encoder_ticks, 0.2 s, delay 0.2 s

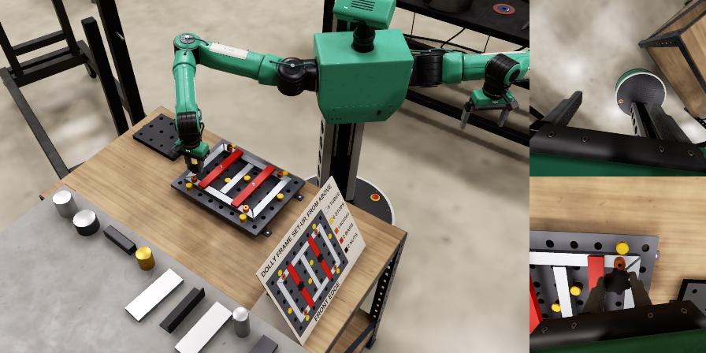R joints 71 113 -76 118 -86 83 -148, 308 -615 124, 0 -1 -100, -45 -89 1, 36. L joints 126 72 -91 126 -60 109 -121, 382 333 332, 0 0 -100, 0 -100 0, 110. Torso joints 614. Base. Camera 1555 -396 1411, -68 2 -74, 5 100 -3
2853,3339,1183,3390,1074,2992,364,36,3484,2862,1007,3481,1360,3286,675,110,614,0,0,2048

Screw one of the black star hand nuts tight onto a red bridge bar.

2862,3381,1176,3542,1073,2980,214,26,3485,2861,1008,3480,1361,3287,675,110,613,0,0,2048
